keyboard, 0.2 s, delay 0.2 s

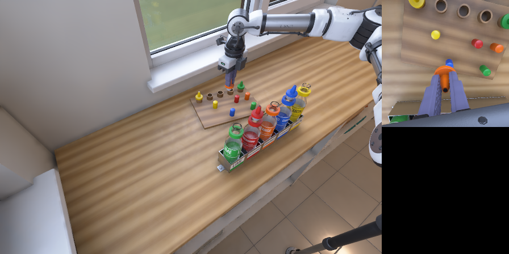R 135 478 641, 0 100 1, 73 0 69, 13. Base. Camera 661, -3 76 65, 100 4 0

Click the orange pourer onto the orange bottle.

> d25 r23 s36 x13
